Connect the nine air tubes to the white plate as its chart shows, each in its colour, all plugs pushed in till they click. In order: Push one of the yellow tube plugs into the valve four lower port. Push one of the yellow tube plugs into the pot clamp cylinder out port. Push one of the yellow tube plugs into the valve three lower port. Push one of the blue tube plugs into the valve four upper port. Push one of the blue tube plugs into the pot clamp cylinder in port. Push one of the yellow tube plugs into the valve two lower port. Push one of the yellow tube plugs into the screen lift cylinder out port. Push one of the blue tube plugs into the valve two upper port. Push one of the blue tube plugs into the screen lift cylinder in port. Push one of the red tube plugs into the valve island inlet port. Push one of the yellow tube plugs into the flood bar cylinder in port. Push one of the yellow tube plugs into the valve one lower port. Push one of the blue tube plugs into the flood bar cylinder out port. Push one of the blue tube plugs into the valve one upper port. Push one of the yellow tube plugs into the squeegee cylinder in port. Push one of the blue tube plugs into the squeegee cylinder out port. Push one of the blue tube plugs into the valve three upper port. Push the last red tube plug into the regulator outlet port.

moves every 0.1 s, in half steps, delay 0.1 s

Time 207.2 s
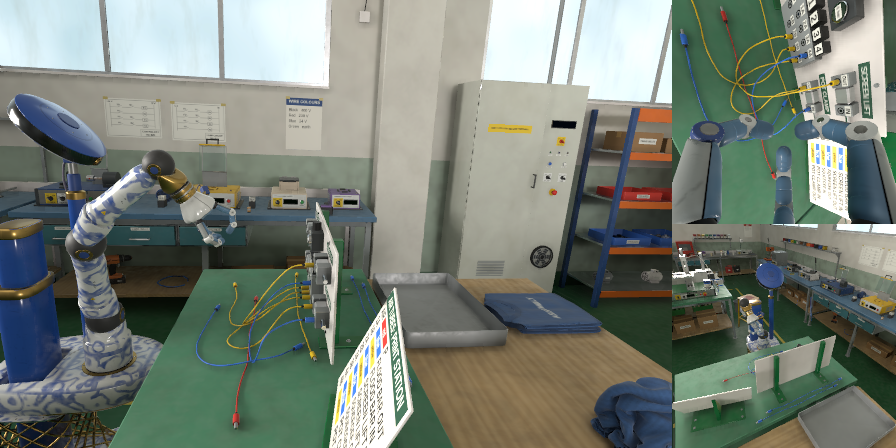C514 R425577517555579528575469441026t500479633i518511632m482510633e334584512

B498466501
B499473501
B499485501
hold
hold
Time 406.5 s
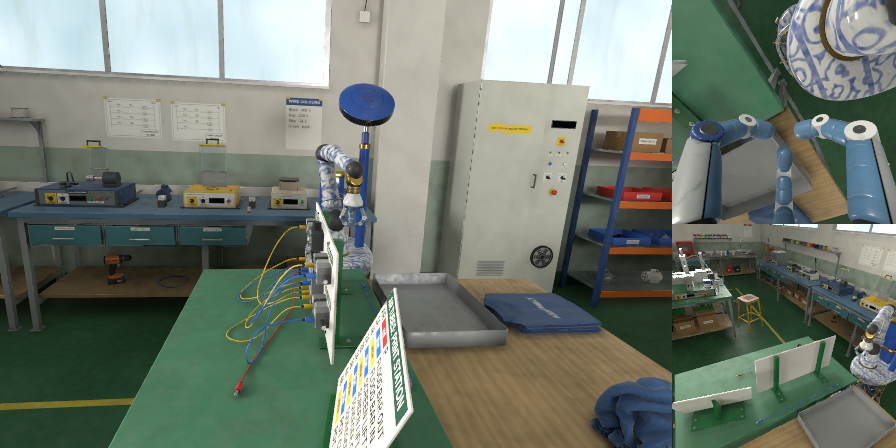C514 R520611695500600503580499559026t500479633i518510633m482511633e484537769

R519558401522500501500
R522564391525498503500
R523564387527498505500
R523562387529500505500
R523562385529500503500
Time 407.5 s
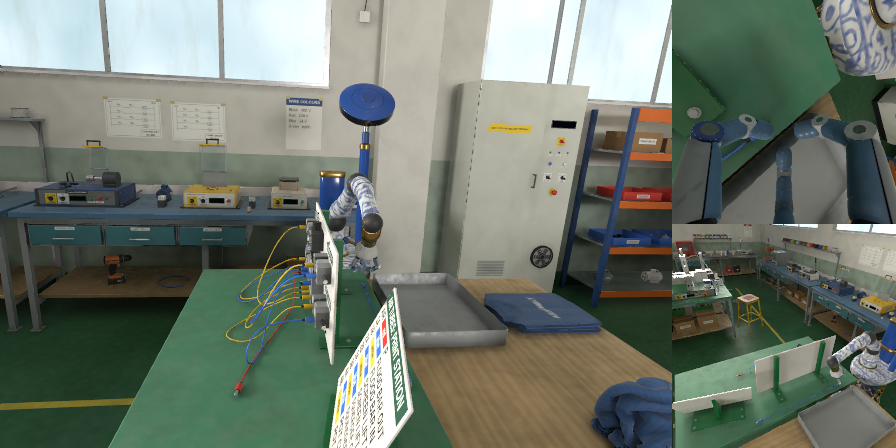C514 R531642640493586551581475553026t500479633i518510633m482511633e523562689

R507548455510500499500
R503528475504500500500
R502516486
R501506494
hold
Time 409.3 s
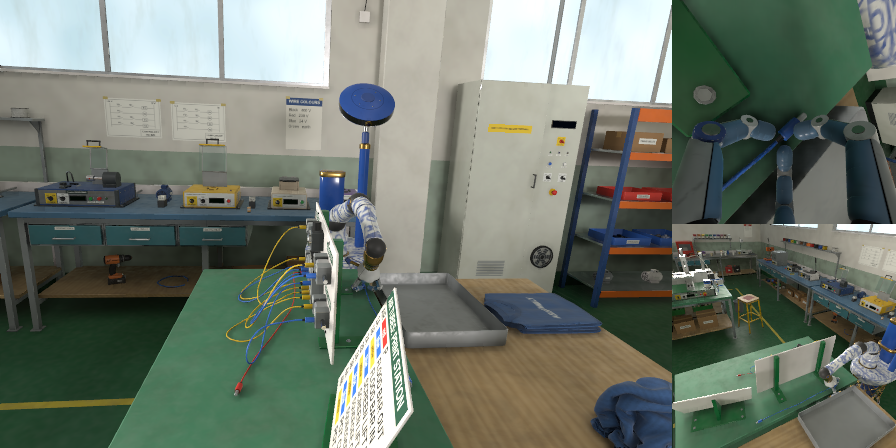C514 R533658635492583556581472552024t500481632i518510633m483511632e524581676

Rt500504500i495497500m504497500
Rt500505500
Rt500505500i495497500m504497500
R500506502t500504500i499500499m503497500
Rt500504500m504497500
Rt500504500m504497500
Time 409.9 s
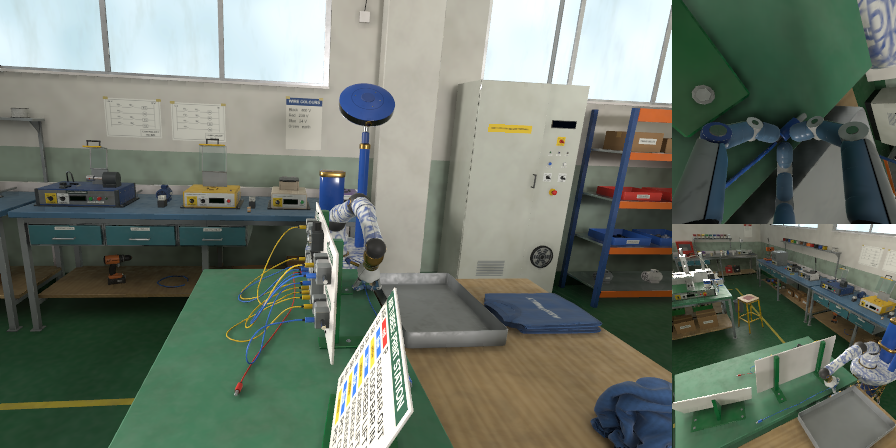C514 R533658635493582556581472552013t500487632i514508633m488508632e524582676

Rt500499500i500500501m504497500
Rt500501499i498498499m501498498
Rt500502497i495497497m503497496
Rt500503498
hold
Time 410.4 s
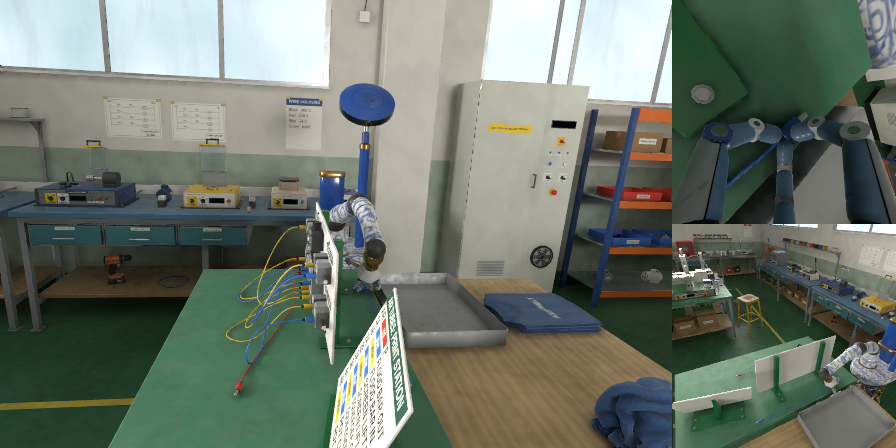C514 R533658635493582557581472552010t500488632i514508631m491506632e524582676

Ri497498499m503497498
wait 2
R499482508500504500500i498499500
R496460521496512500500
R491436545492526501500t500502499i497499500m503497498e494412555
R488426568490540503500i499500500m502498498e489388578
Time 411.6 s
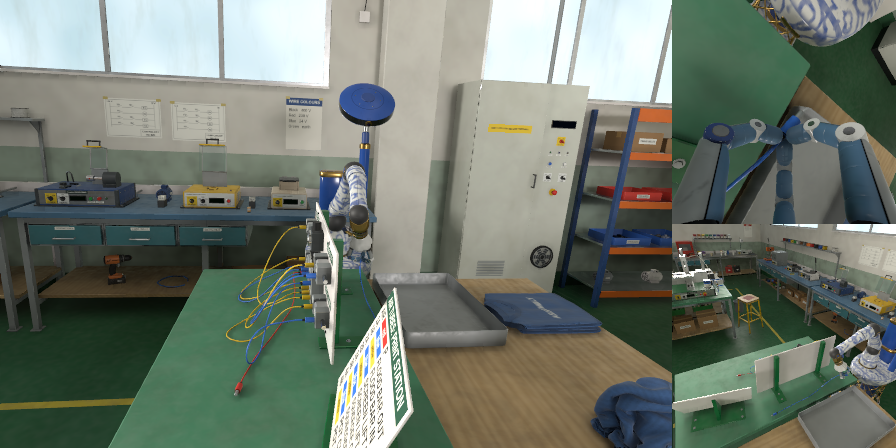C514 R530634656515587546596477514006t500489632i510506631m491506632e517549703

R489404564500554500500
R490398553500554500500
R493396543500554500500
R494398531502550498500
R496408519502544498500
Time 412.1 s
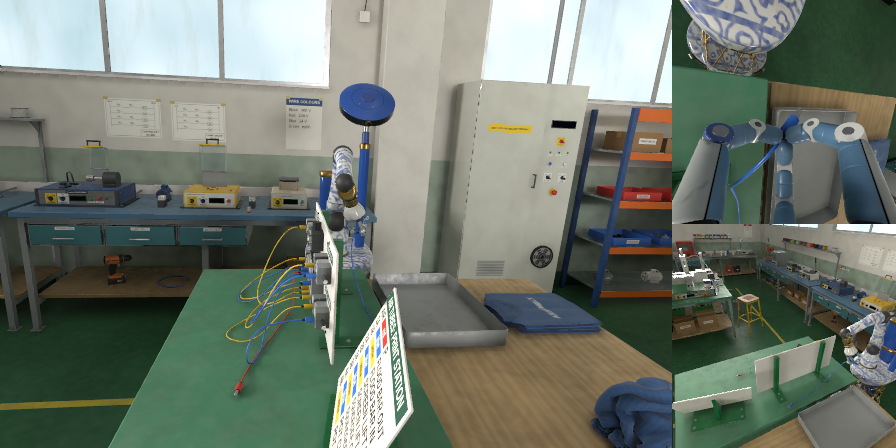C514 R528611671532589533593477472006t500489632i510505631m491506632e504535732

R497430508502532500500
R498446504502524500500
R500434502502530498500
R498410504500540496500t500502500i500501500m502498499
R496394504497546494500
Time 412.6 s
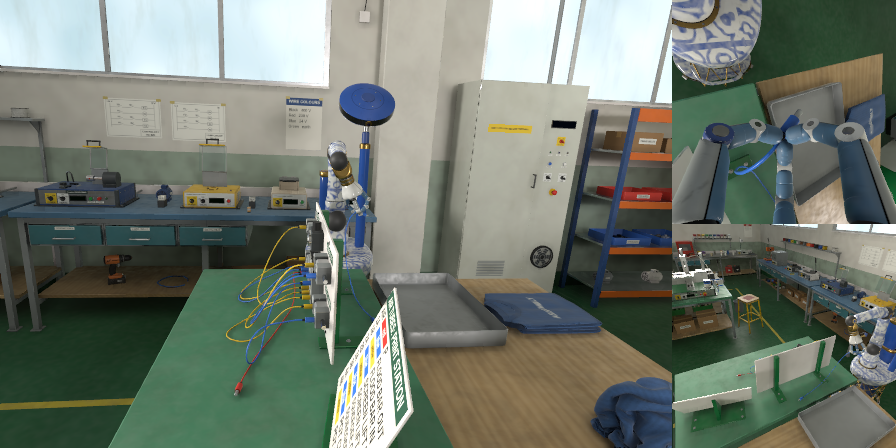C514 R528588674543588519576476439006t500489632i510505631m491506632e498534744

R498390504499548492500
R500388502499548488500t500502499i499499500m503497498
R498390502498546486500
R498404502498540486500
R500420502499534488500t500503498m504497497
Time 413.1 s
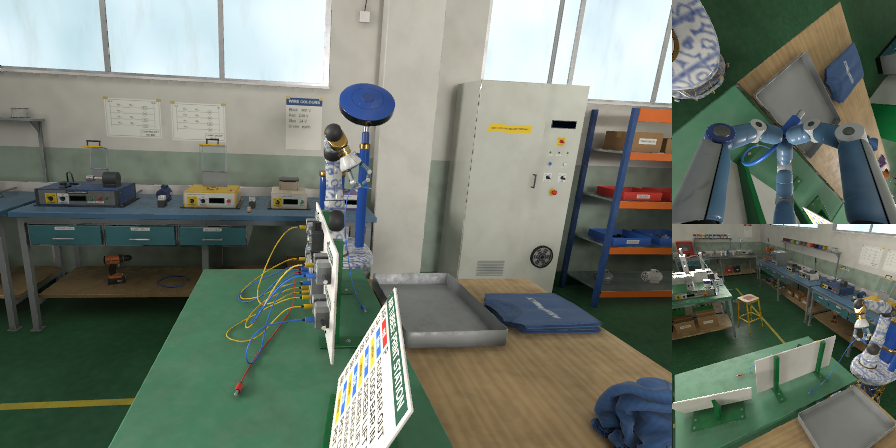C514 R528559675553585497541471414006t500490632i510506631m491506633e494534754

R500436500497526490500
R498442500497522488500
R494426499494528483500t500502499m503497498
R486404498491536477500
R473396497489538471500e487504514
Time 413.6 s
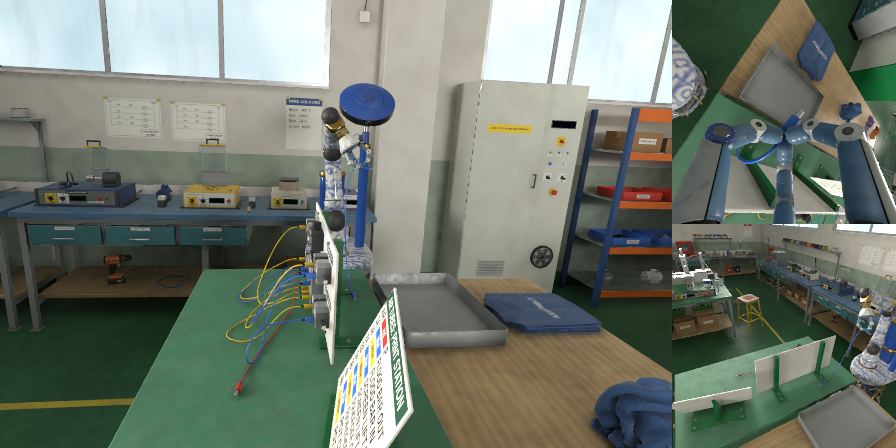C514 R527540674559578479513465407006t500490632i510506631m492506633e493534757

R461398494486536467500
R449406492482532464500t500503498i498499499m504497497
R440412489475528461500
R432420488473522459500
R428426486471520459500
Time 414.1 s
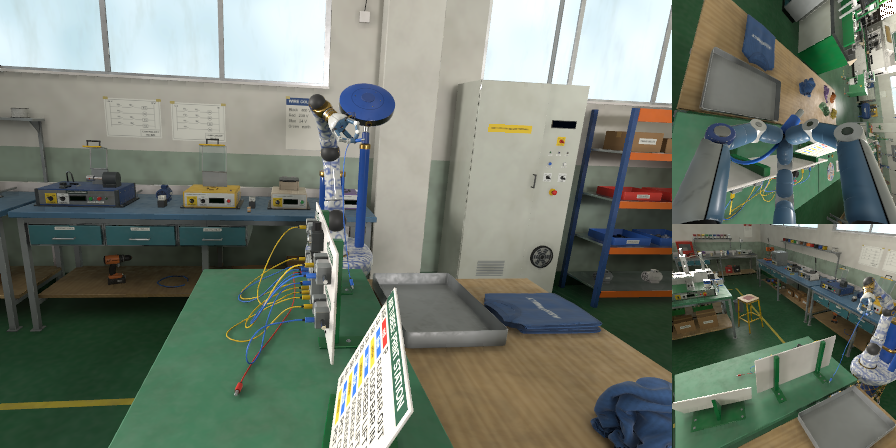C514 R517513672568554450473455415005t500490633i509505631m492506633e490535761

R436438485476516465500
R448450488481512472500
R471474491488506483500
R490492497
R498498500i499500500m503497497
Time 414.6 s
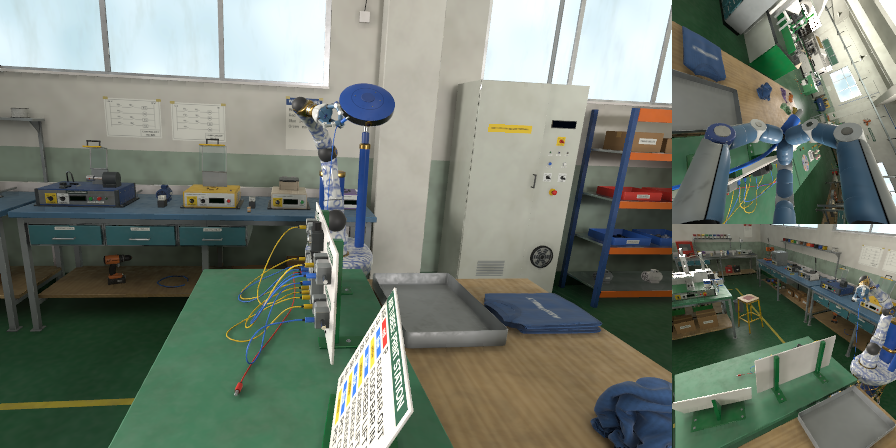C514 R502498669572523435450452428005t500490633i509505631m492506633e487536764

Rm503497498
hold
hold
hold
hold
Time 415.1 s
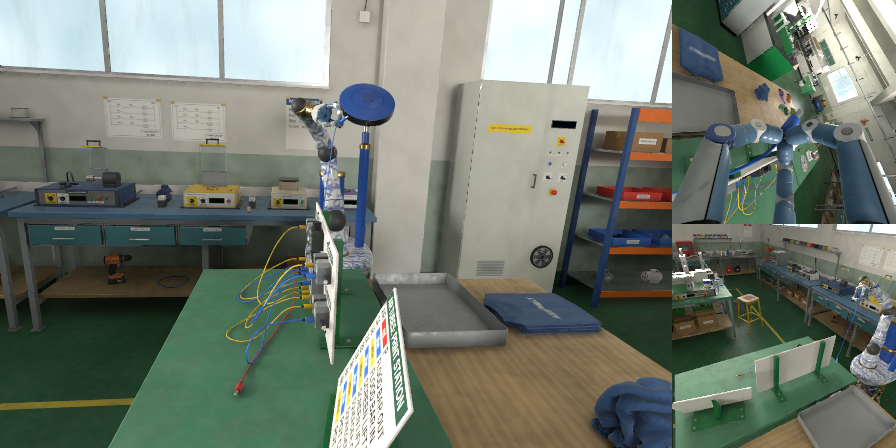C514 R502497669572522434450452429005t500490633i509505631m492506633e487536764

hold
hold
hold
hold
hold
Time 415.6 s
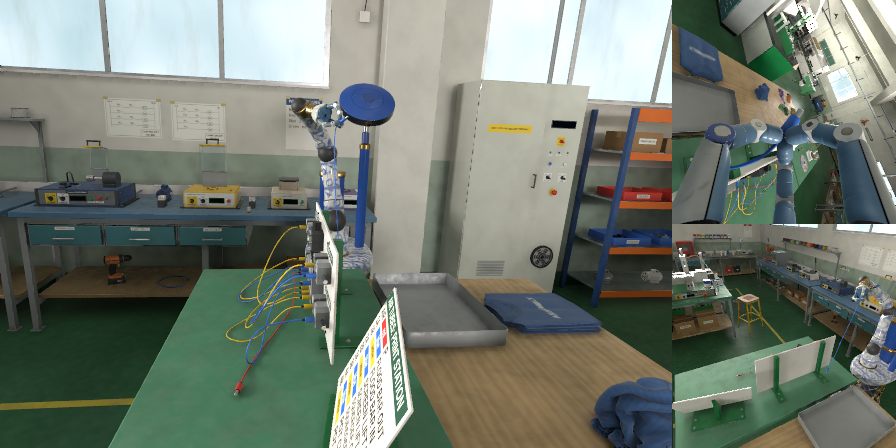C514 R502497669572522434450452429005t500490633i509505631m492506633e487536764

hold
hold
hold
hold
hold
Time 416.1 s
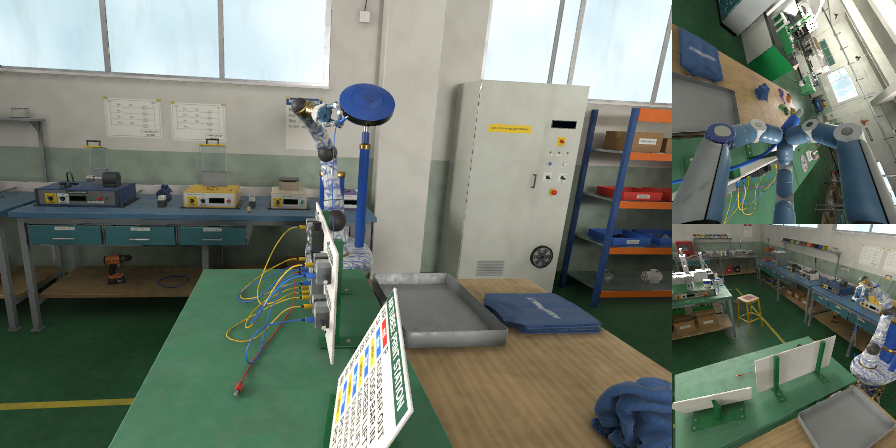C514 R502497669572522434450452429005t500490633i509505631m492506633e487536764

hold
hold
hold
hold
hold
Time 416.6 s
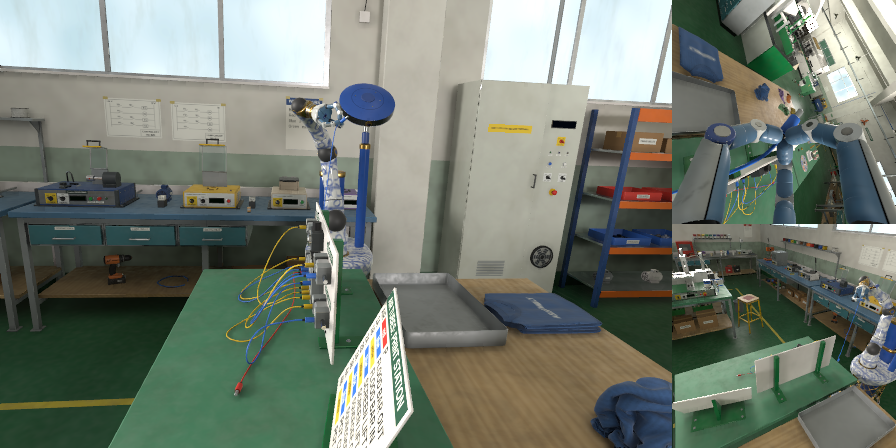C514 R502497669572522434450452429005t500490633i509505631m492506633e487536764

hold
hold
hold
hold
hold
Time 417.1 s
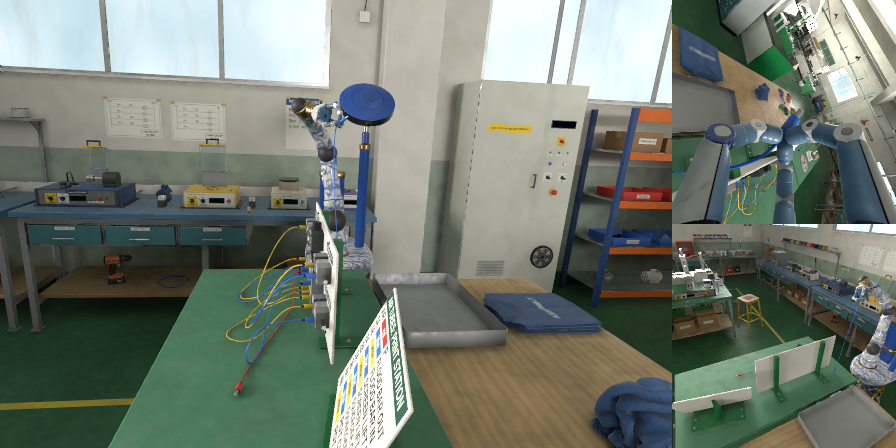C514 R502497669572522434450452429005t500490633i509505631m492506633e487536764

hold
hold
hold
hold
hold
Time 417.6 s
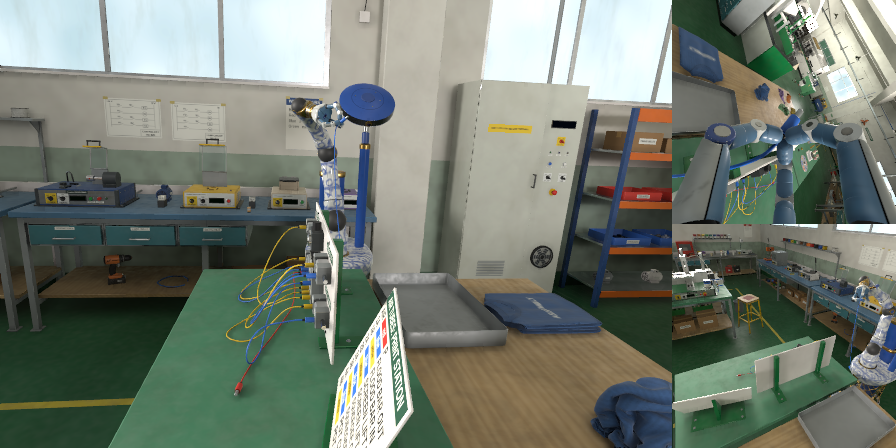C514 R502497669572522434450452429005t500490633i509505631m492506633e487536764

hold
hold
hold
hold
hold
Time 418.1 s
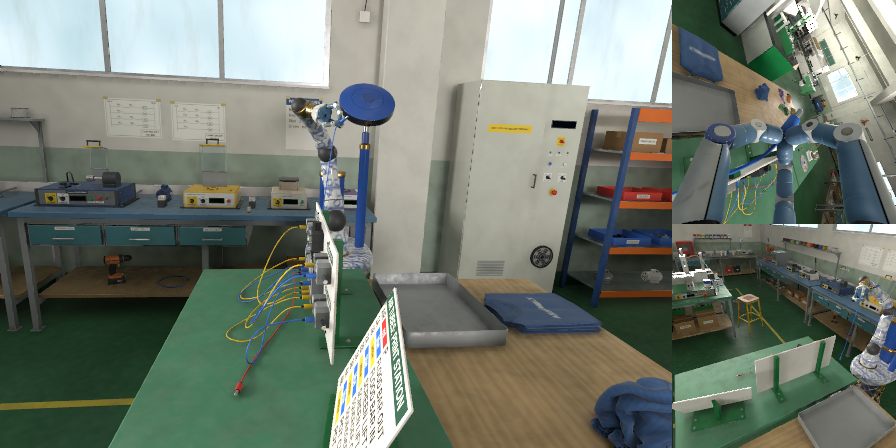C514 R502497669572522434450452429005t500490633i509505631m492506633e487536764

hold
hold
hold
hold
hold
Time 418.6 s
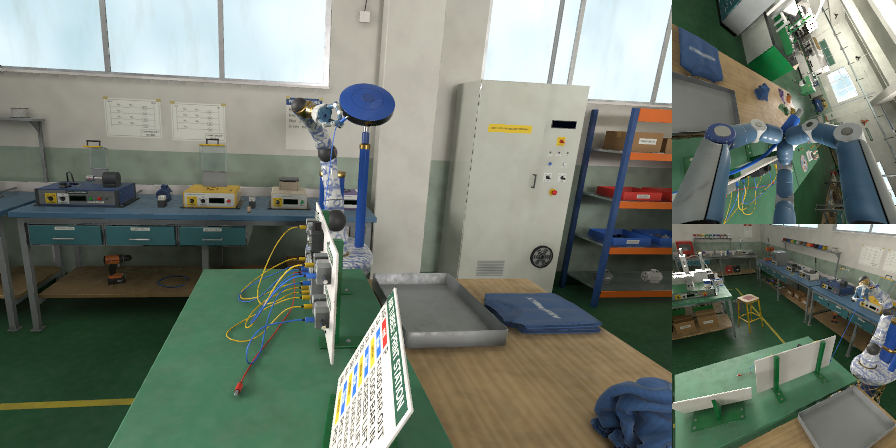C514 R502497669572522434450452429005t500490633i509505631m492506633e487536764

hold
hold
hold
hold
hold
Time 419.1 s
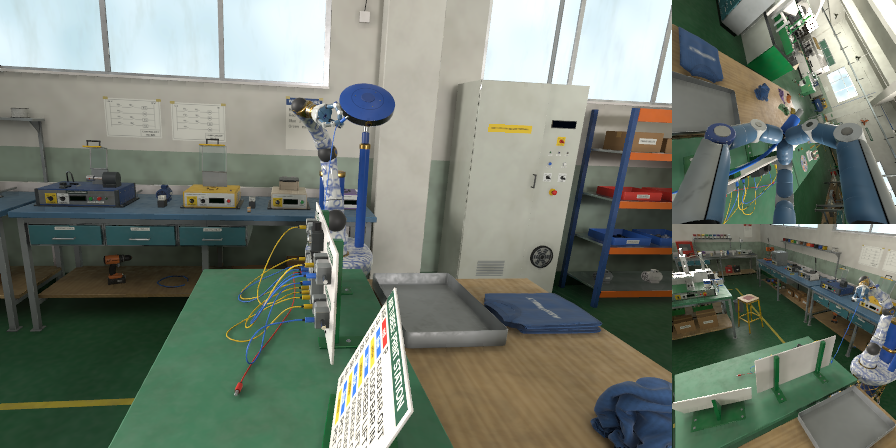C514 R502497669572522434450452429005t500490633i509505631m492506633e487536764

hold
hold
hold
hold
hold
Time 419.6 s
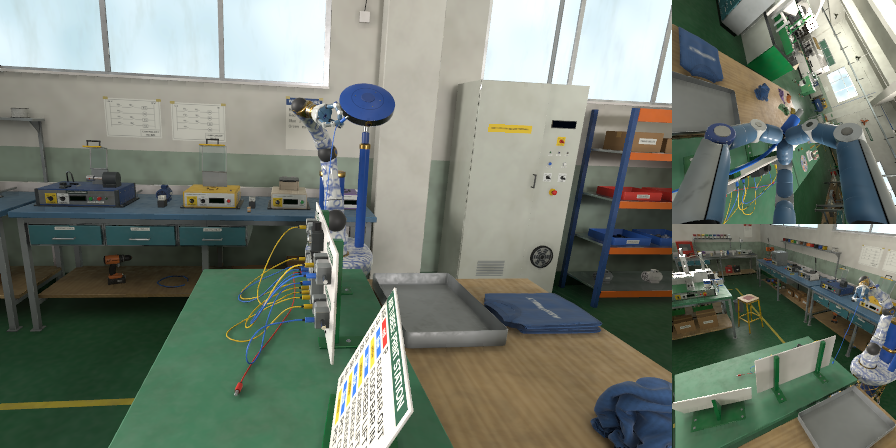C514 R502497669572522434450452429005t500490633i509505631m492506633e487536764

hold
hold
hold
hold
hold
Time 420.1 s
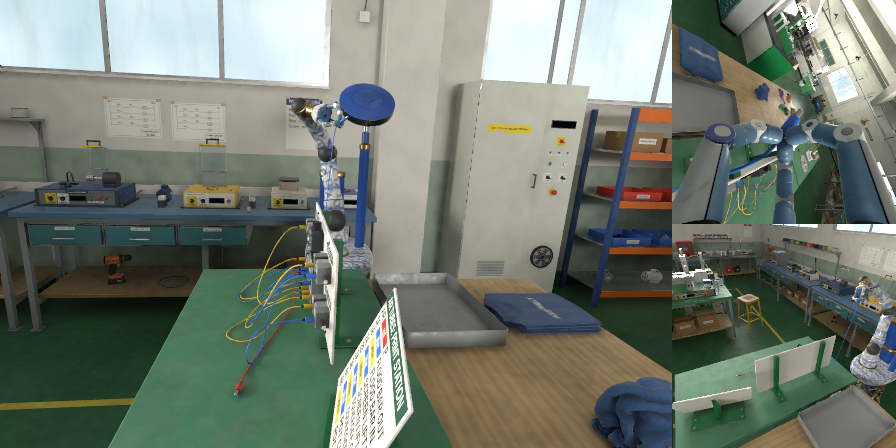C514 R502497669572522434450452429005t500490633i509505631m492506633e487536764

hold
hold
hold
hold
hold
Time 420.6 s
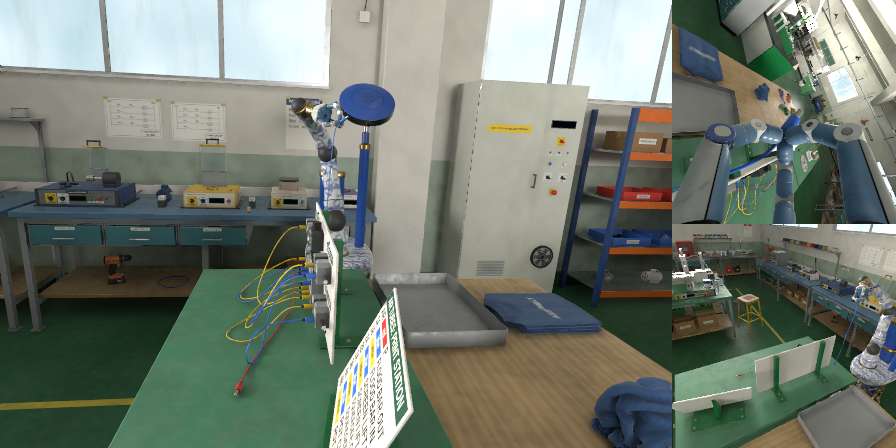C514 R502497669572522434450452429005t500490633i509505631m492506633e487536764

hold
hold
hold
hold
hold
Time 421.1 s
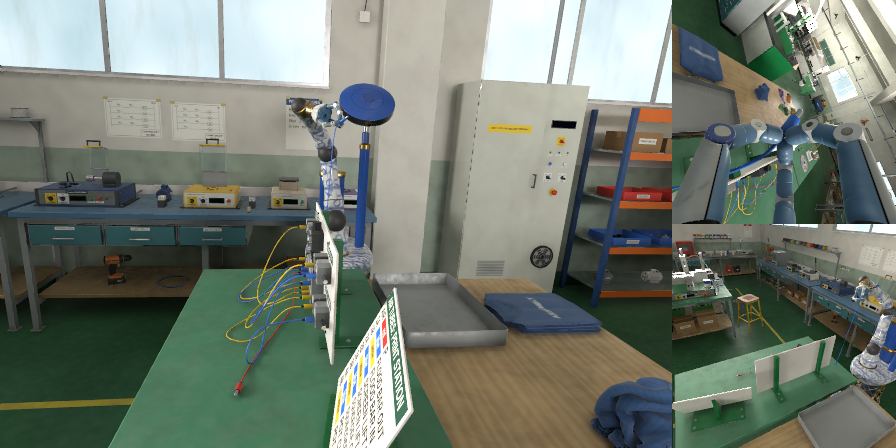C514 R502497669572522434450452429005t500490633i509505631m492506633e487536764

hold
hold
hold
hold
hold
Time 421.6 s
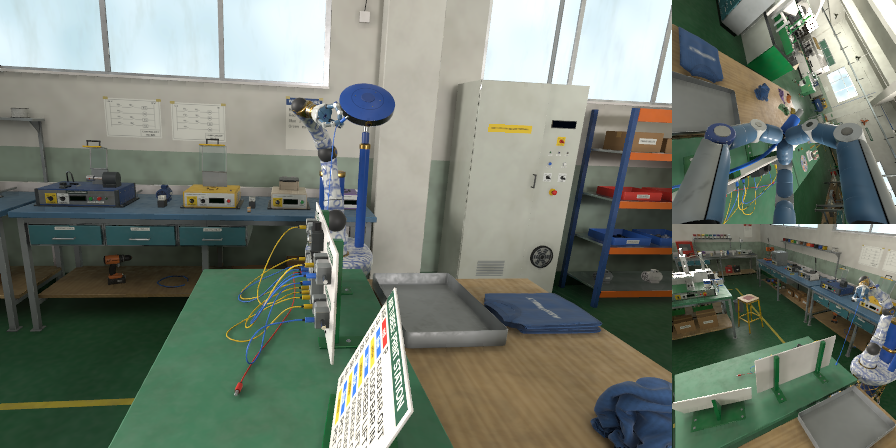C514 R502497669572522434450452429005t500490633i509505631m492506633e487536764

hold
hold
hold
hold
hold
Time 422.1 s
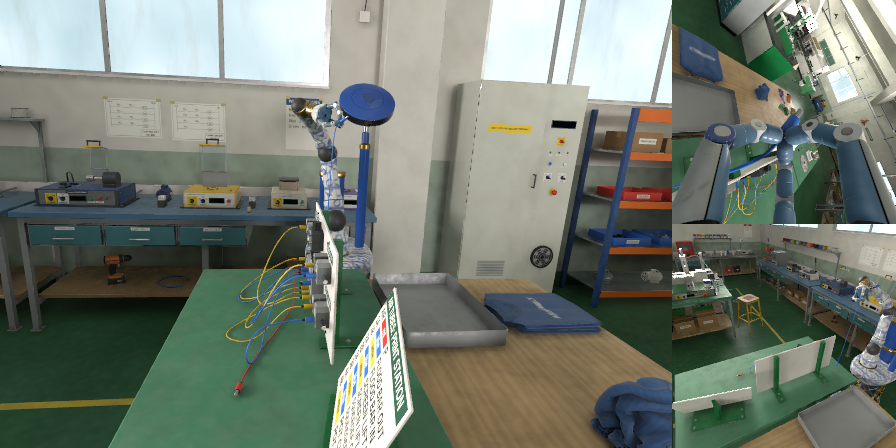C514 R502497669572522434450452429005t500490633i509505631m492506633e487536764

hold
hold
hold
hold
hold
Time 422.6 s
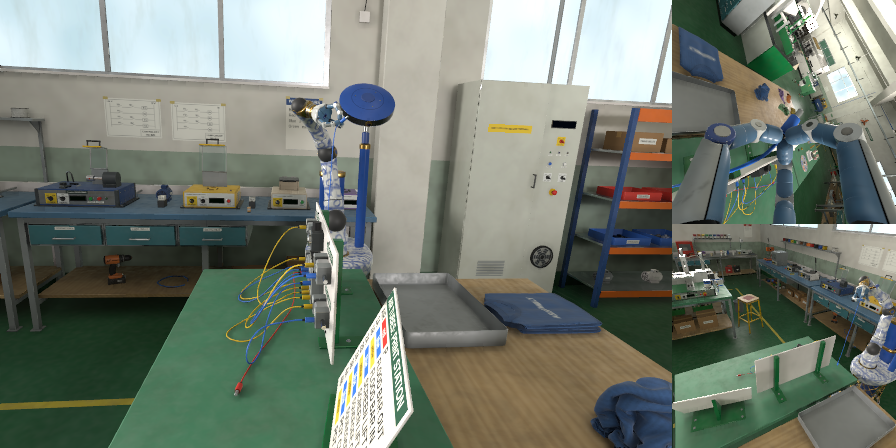C514 R502497669572522434450452429005t500490633i509505631m492506633e487536764

hold
hold
hold
hold
hold
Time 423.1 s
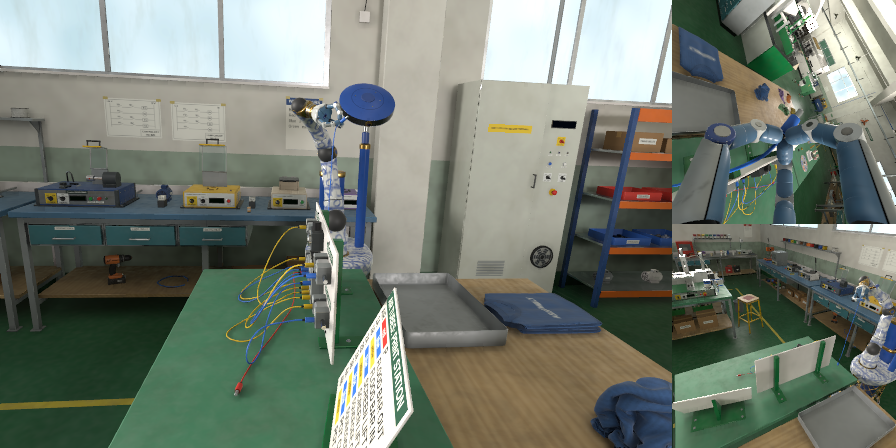C514 R502497669572522434450452429005t500490633i509505631m492506633e487536764

hold
hold
hold
hold
hold
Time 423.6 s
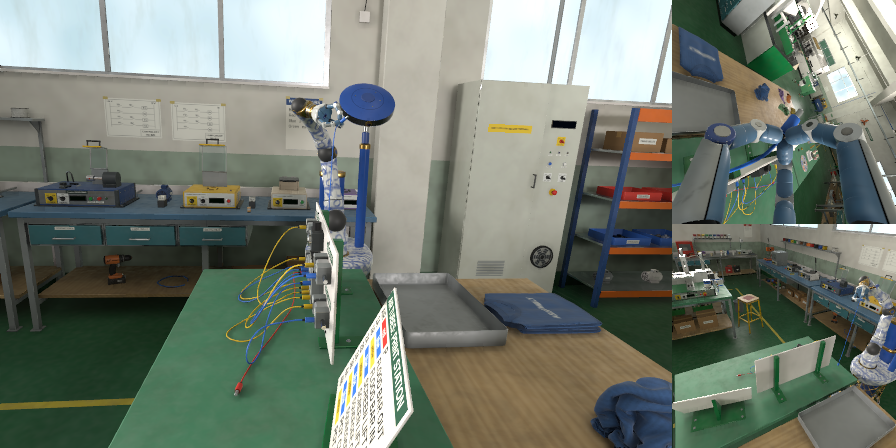C514 R502497669572522434450452429005t500490633i509505631m492506633e487536764

hold
hold
hold
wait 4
B500499500
B500496500
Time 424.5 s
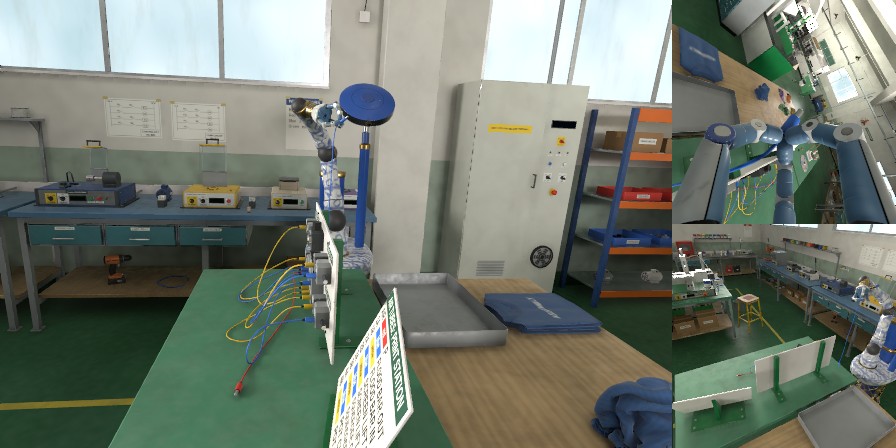C514 R502497669572522434450452429005t500490633i509505631m492506633e487536764

B499492500
B499487500
B499482500
B499478500
B499474500
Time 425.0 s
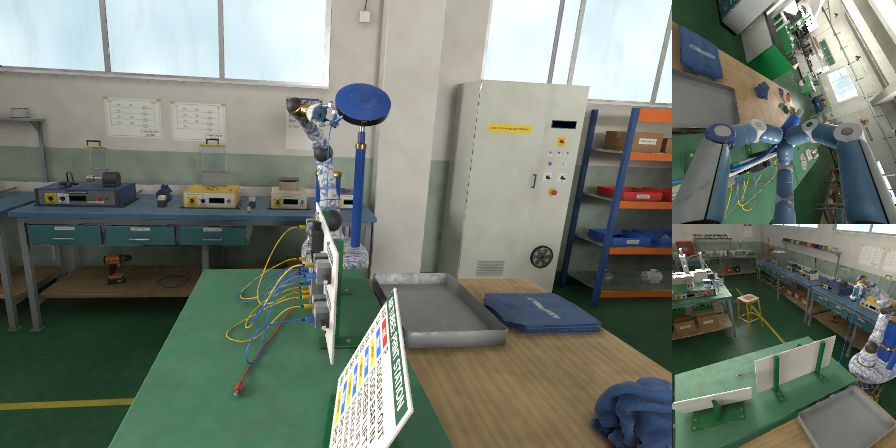C514 R496497668572522434450452429005t500490633i509505631m492506633e482536764

B498470501
B498465501
B498462500
B498459500
B497456500
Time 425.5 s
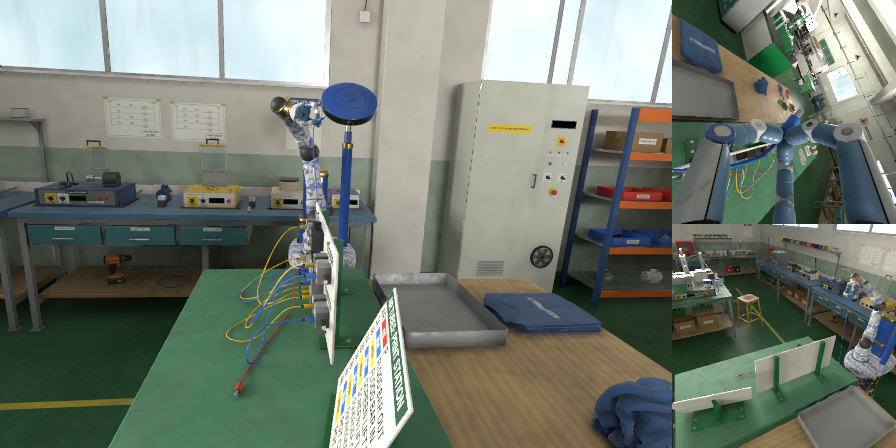C514 R478497667572522434450452429005t500490633i509505631m492506633e465536763

B497453500
B497450501
B497448501
B497447500
B497445500
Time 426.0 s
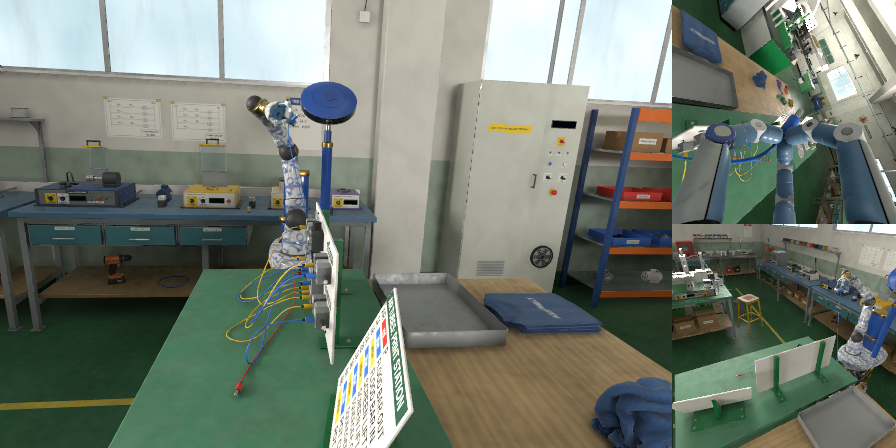C514 R452497666572522434450452428005t500490633i509505631m492506633e439536762

B497443501
B497443501
B496443500
B496444500
B497443501
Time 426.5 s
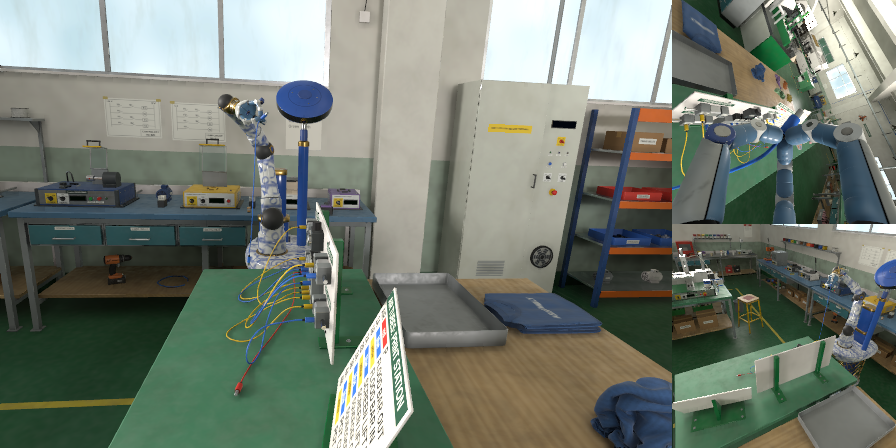C514 R422497664572522434450452428005t500490633i509505631m492506633e410536760

B497443501
B497446500
B497447500
B497449500
B497451501
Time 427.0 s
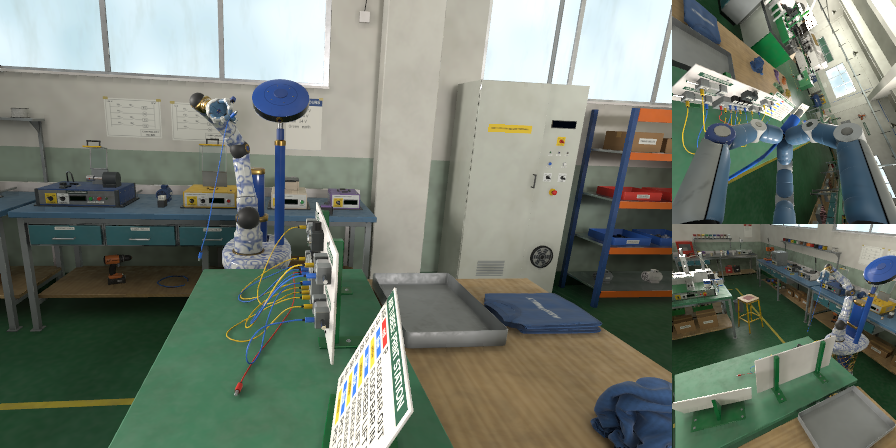C514 R393497662572522435450452428005t500490633i509505631m492506633e380536758

B497454501
B498457500
B498461500
B498463500
B498467500
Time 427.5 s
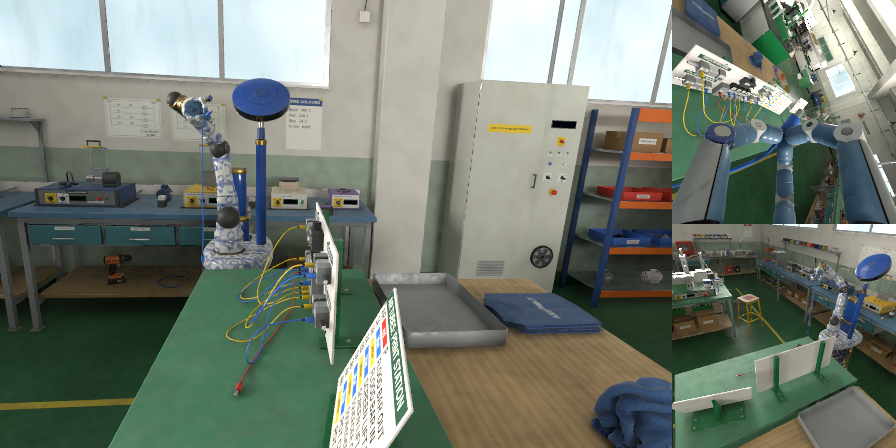C514 R370497661572522435450452428005t500490633i509505631m492506633e356536757

B498471501
B499476501
B499480500
B499484500
B499489500
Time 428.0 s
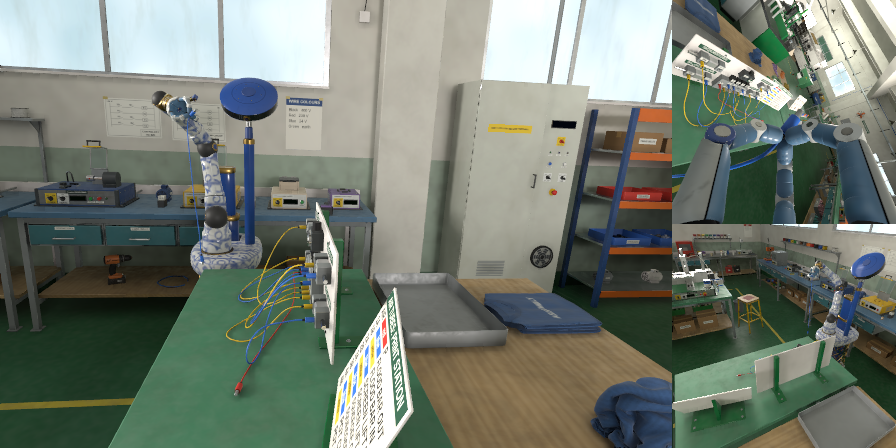C514 R356497660572522435450452428005t500490633i509505631m492506633e341536756

B500493500
hold
B500497504
B500494511
B500490518
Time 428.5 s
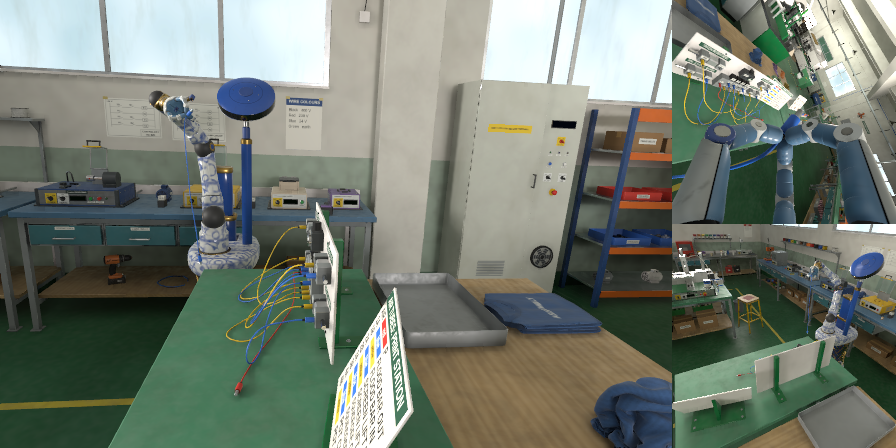C514 R354497660573522435451451428005t500490633i509505631m492506633e337536756

B500486524
B500482531
B501478538
B501475544
B501471550
